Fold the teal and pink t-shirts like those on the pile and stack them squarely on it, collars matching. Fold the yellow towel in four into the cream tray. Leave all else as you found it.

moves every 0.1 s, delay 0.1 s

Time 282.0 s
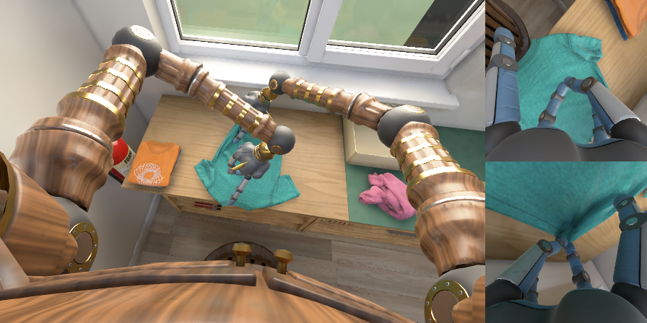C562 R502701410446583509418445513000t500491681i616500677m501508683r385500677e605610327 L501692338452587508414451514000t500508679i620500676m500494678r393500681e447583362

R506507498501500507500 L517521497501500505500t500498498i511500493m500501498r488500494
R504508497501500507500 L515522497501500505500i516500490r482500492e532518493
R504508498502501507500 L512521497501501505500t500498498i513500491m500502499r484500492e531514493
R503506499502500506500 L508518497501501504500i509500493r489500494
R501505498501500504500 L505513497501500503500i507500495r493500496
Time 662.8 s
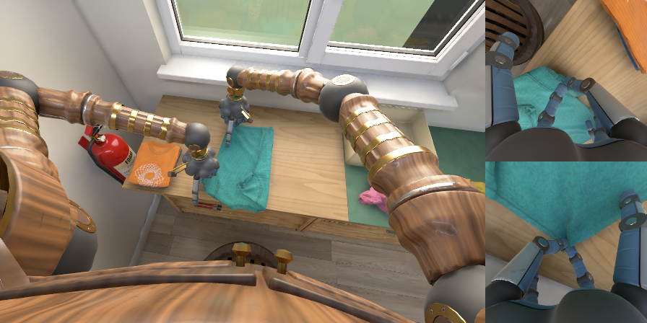C562 R493709412489599502402488516000t500491678i624500674m500510681r384500677e564596340 L465701340490599502402489517000t500509681i616500677m500490680r384500677e376589335

R506492498501500508500i496500502 L519481496501500506500
R504495498i498500501 L512488497
hold
R500499498i499500500
hold
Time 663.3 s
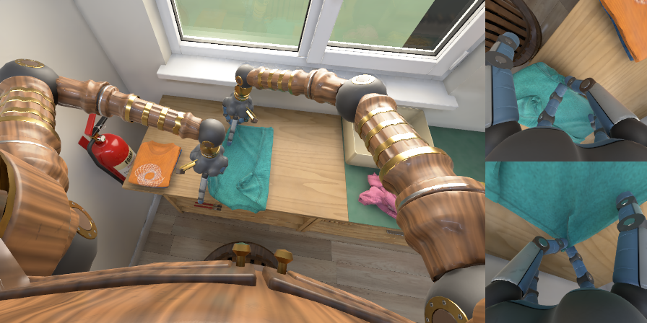C562 R494707411481598503403480516000t500491678i620500676m500510681r384500677e574596340 L470695339483599503403483516000t500509681i616500677m500490680r385500677e386587342

Ri499500500
Ri498500501
R503499499i497500501 L503500499
R503499498
hold
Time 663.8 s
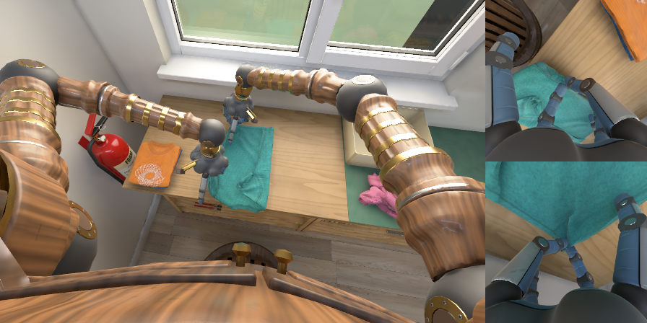C562 R495707411481598503403480516000t500491678i616500677m500510681r384500677e575596340 L471695339483599503403483516000t500509681i616500677m500490680r385500677e386588342

hold
hold
hold
R504496498501500503500 L511492498500500503500
R507494498501500507500e518502498 L521486496501500506500
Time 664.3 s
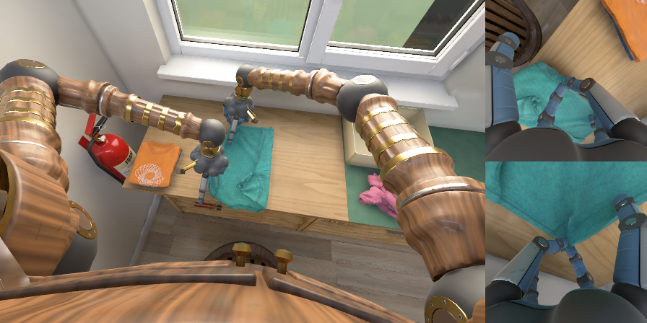C562 R495706411479598503403479515000t500491678i616500677m500510681r384500677e578596340 L473694339482598503403482516000t500509681i616500677m500490680r385500677e389587344

R510494498501500508500 L527485495501500507500e539499523
R510494497501500508500 L527487495501500507500e541499521
R509494497501500508500 L526490495501500506500
R508496497501500507500 L526493494501500506500
R508497497502500507500 L526496494501500506500
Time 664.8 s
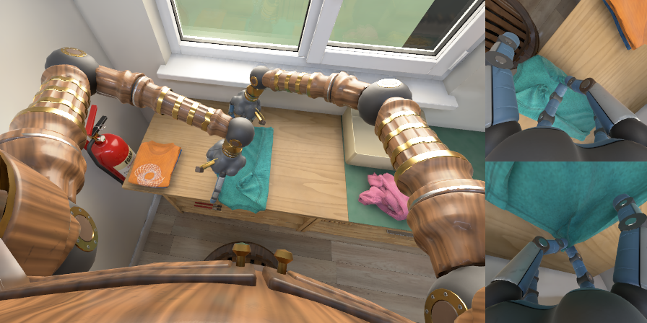C562 R499703411465594505408465515000t500491678i616500677m500510681r384500677e590597337 L485687337470595504406470515000t500509681i616500677m500490679r385500677e410588354

R509498497502500508500 L526499494502501506500
R509499497501500508500 L526502494502500507500
R508500497501500508500 L526505495501500507500
R508501498501500508500 L524508495501500506500
R508502497501500507500 L523510495501500505500e540508502
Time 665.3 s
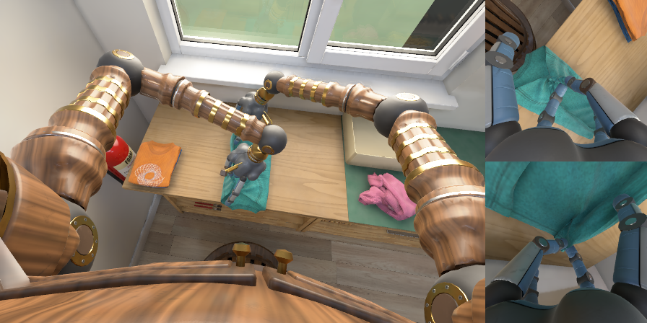C562 R502703410454588508413453514000t500491678i616500677m500510681r384500677e599602332 L498689335459591506410459515000t500509681i616500677m500490679r385500677e429593358

R507502497501500507500 L521512495501501506500e540507501
R506503497501500508500 L520514496502501506500e542501501
R506504498501500508500 L518517496502500505500e543497500
R506505498501500507500 L516518497501500505500e539501497
R504506498502500507500 L514519497501500506500e533510494
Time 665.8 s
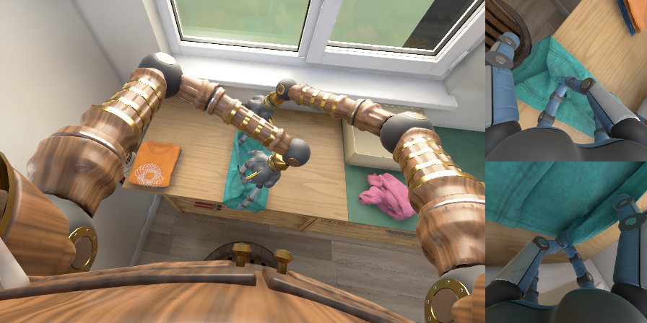C562 R506706409441580509421440513000t500491678i616500677m500510681r384500677e606613324 L509698333448585509416447514000t500509681i616500677m500490679r385500677e456595358

R503506498502500507500 L512520497501500505500e529514492
R502505498501500506500 L508517497501500504500
R502502499501501504500 L504512498501500503500
L501506499
L500501499
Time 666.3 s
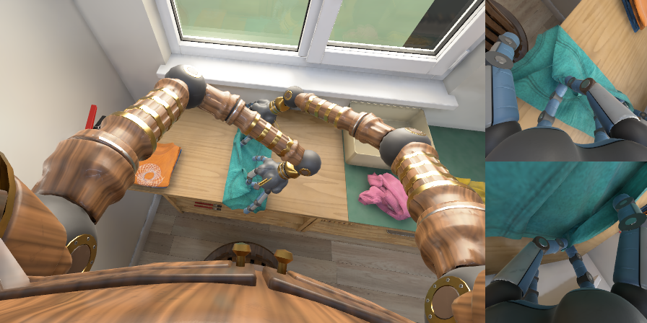C562 R507708409434574511427433512000t500491678i616500677m500510681r384500677e608619319 L513705333441580509421441513000t500509681i616500677m500490679r385500677e467601355

R498499499
hold
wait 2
R498499499 L498499499
R497499499
R497499499
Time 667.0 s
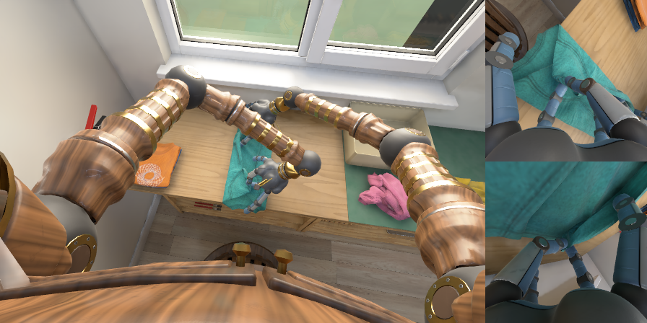C562 R506708409434574511427433512000t500491678i616500677m500510681r384500677e608619320 L513705333442581510420441513000t500509681i616500677m500490679r385500677e466601355

L498500499
hold
hold
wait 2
R499498499t500521486i503500499m500464472r497500499 L499499500t500473481i503500499m500534474r497500499
R498498499t500507493i514500492m500483485r485500492 L498498500t500491491i514500493m500516487r486500493
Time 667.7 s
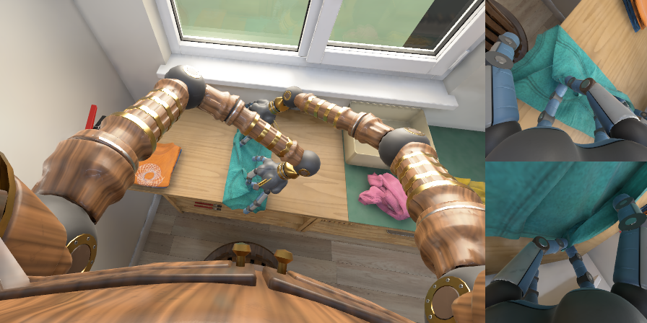C562 R506708409434574511427433512000t500491678i616500677m500510681r384500677e608619320 L513705333442581510420441513000t500509681i616500677m500490679r385500677e466601355

R497498499t500490500i524500485m500506496r483500490 Lt500509498i521500488m500494497r478500487
R497498499t500484502i521500486m500514499r480500488 L498498499t500516501m500485500
R498497499t500483503i514500490m500517501r482500487 L497498499t500516500i516500488m500483502r484500489
Rt500491502i508500494m500512502 Lt500509500i511500491m500488503r490500492
R498498499t500498500i506500496m500504501 L498499499t500502499m500496501r493500494
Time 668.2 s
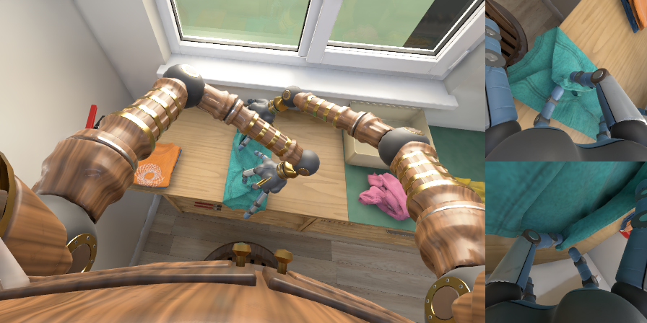C562 R505707409434574511427433512031t500474679i642500660m500525678r357500660e608619320 L512705333442581510420441513031t500526679i642500661m500475678r356500660e465600355

R498498499t500501500 L498498499t500499500i504500497
R498497499r499500499 L498498500r497500497
R498497499 L498498500r497500497
Lr497500497
L499499499r497500497
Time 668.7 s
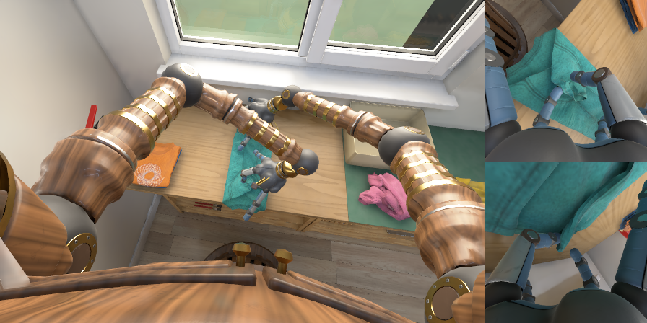C562 R505706409434574511427433512031t500475679i646500658m500525679r354500658e607618320 L511704333442581510420441513031t500525679i646500657m500475679r360500663e465600356

R499499499499500497500e494492508 L500499499500500498500r497500497
R499499499499500493500e492485513 L502499499499500495500r497500497
R500499499499499490500 L503499498499500493500r497500497
R500500498498499488500 L504500498498500491500
R500501498497500485500 L504500498498500489500r495500496
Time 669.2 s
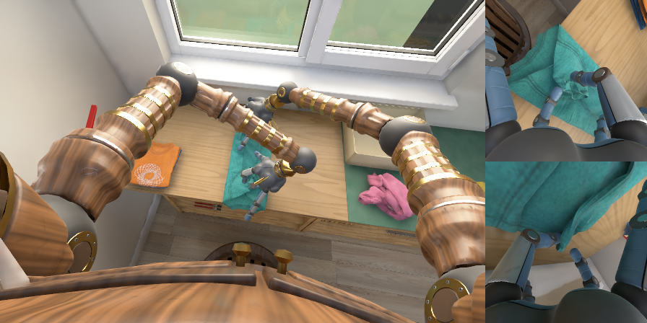C562 R505707409444583509418444513030t500475679i646500658m500525679r354500658e605611326 L513704333450586508415449514031t500525679i646500657m500475679r363500665e459599357

R501501499497500483500e475472523 L505500498498500488500r494500495
R501501499498500483500 L505500498498500487500
R501500499498500483500 L504501498498500487500r495500496
R501501498497500483500 L503502499498500486500r495500496e469500500
R501502499497500482500 L503503499497500485500r495500496
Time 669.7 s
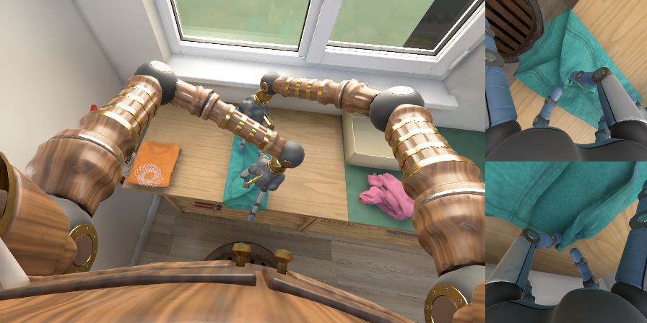C562 R507708409470595505406469515030t500475679i646500658m500525679r354500658e595599335 L517705332470595505406469516031t500525679i646500657m500475679r358500661e448600357

R501503499497500482500 L503504498497500485500r497500497
R501502498498500483500 L503504498498500485500
R503501498498500486500e463493507 L505503498498500486500
R504500499498500489500 L506502497498500488500
R504500498499500491500 L507501498498499491500
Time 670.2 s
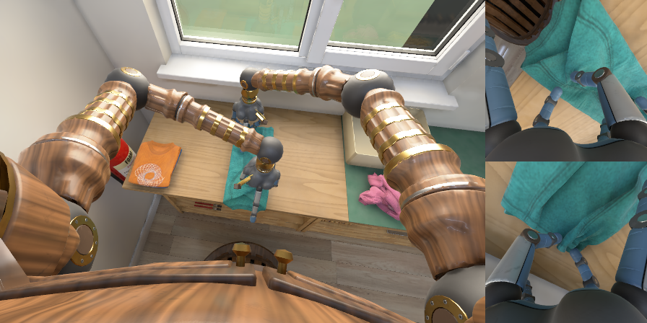C562 R510710409500600500401500516030t500475679i646500658m500525679r354500658e574592341 L521708331498600500401498517031t500525679i646500657m500475679r354500658e427603354

R504499498500500493500 L507500498499500493500
hold
R501499498 L501500499500500499500
hold
hold
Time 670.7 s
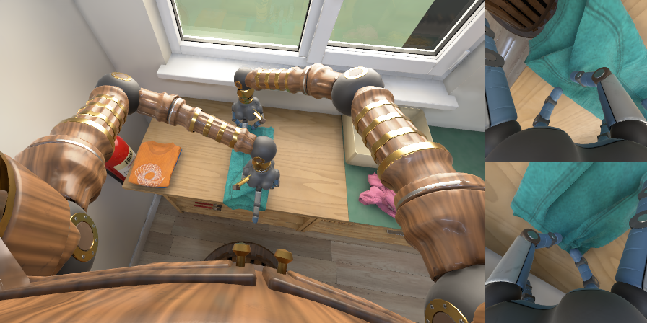C562 R511710408506600499402506516030t500475679i646500658m500525679r354500658e571591341 L522708331505600499402505517031t500525679i646500657m500475679r354500658e423604353

hold
hold
R501499498 L501500498
hold
hold
R501499499
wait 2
R502490498500500502500 L501491497500500501500
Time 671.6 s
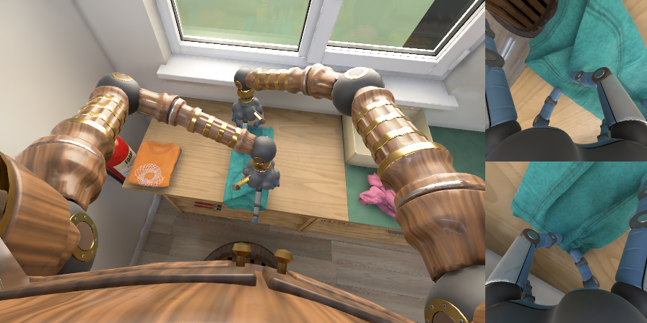C562 R511710408506600499401506516030t500475679i646500658m500525679r354500658e571591341 L523708331505600499402505517031t500525679i646500657m500475679r354500658e423605353

R503482497500500504500 L500482494500500503500e507489506
R506480497501500504500 L498478491501500504500e508486507
R510484495501500504500 L495478490501500503500e503487505
R521488494500500503500 L481480491500500502500
R531493492 L466484494
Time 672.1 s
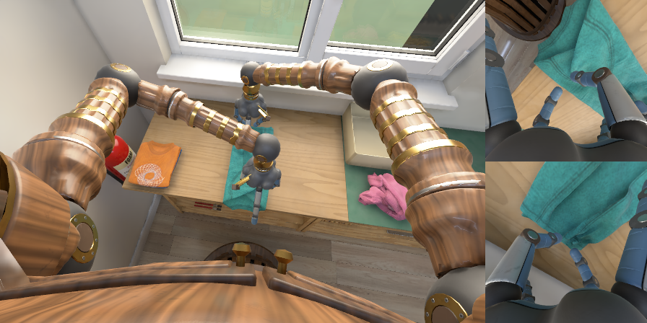C562 R516702407500600501401500516030t500475679i646500658m500525679r354500658e584586341 L518698327500600500401500517031t500525679i646500657m500475679r354500658e422598355

R536495490e532494495 L458487498
R538495489500499500500e531492495 L457489500500501501500
R538493486500497500500e534492492 L459491503500503501500
R538492481499496500500e536492489 L462493506500504501500
R537490477499496500500e536491488 L463494507500504501500
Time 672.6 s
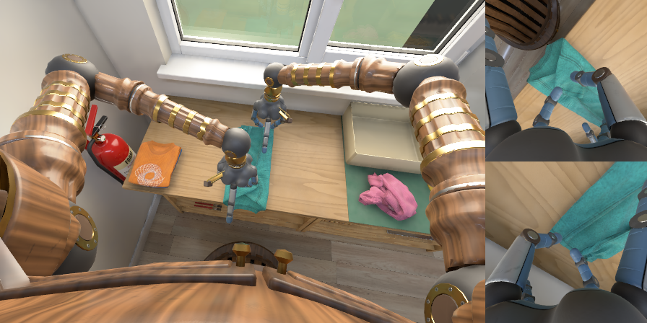C562 R534700401500600501401500513030t500475679i646500658m500525679r354500658e601581338 L498692328500600500402500520031t500525679i646500657m500475679r354500658e404591351

R534489474499496500500e536489486 L464494508500504501500
R530490472499496500500e531489487 L468495507499504500500
R525491471499496500500 L472496506499504500500
R520491469500495500500 L475497506500505501500
R517492467500494500500 L479497506500506501500
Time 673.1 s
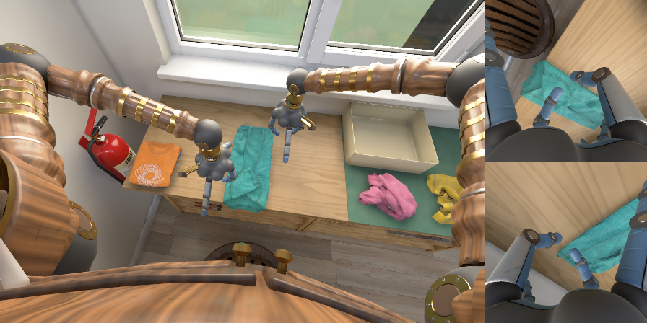C562 R551695387499600501400499505030t500475679i646500658m500525679r354500658e621574330 L479690332500600500404500527031t500525679i646500657m500475679r354500658e386580344

R514493464499494500500e520490488 L482496507500506500500
R512493462499494499500e517490489 L483497507500506500500
R508493462499494499500e516491489 L486498506500505500500
R505494464499495500500e514492490 L490499506500504500500
R502496470499496500500e508495494 L494499504500504501500
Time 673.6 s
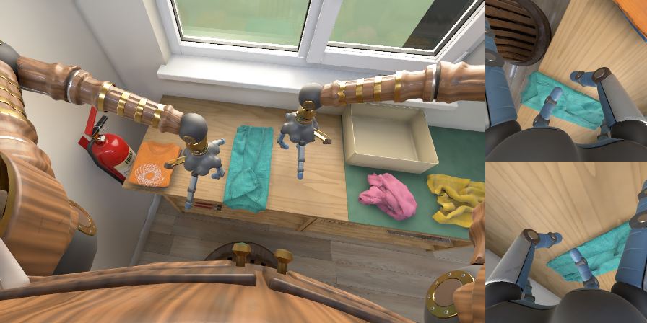C562 R557690365500600501400500492030t500475679i646500658m500525679r354500658e636566321 L470688337500600499408500539031t500525679i646500657m500475679r354500658e377570340

R500497477499497500500e505498496 L496499503500503501500
R500498487e501499499
hold
hold
hold
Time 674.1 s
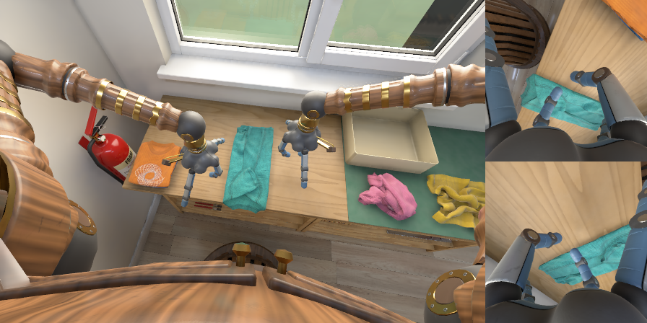C562 R557690359500600500401500490030t500475679i646500658m500525679r354500658e638565320 L468689338499600499409500541031t500525679i646500657m500475679r354500658e377569340

L500499499
hold
hold
L500499499
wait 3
Lt500512504i495500504m500488504r505500504
Lt500538508i484500512m500461508r516500512
Lt500560505i472500517m500437505r527500517
